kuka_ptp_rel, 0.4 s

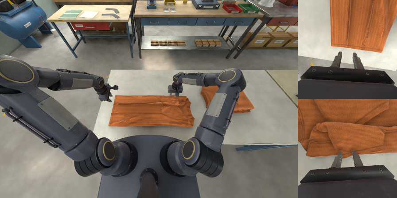R joints 21 62 27 82 -59 53 35, 546 -213 828, 0 0 -100, 0 100 0, 33. L joints 18 28 8 112 -39 34 -71, 445 288 942, 14 -1 -99, -99 1 -14, 35. Torso joints 579. Base. Head 0 58. Camera 43 0 1579, 53 0 -85, 0 -100 0

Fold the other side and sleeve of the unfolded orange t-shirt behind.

R: PTP_REL {A1 -0.06, A2 0.04, A3 -0.05, A4 -0.08, A5 0.07, A6 0.08, A7 0.04}
R: GRIP(32.2)
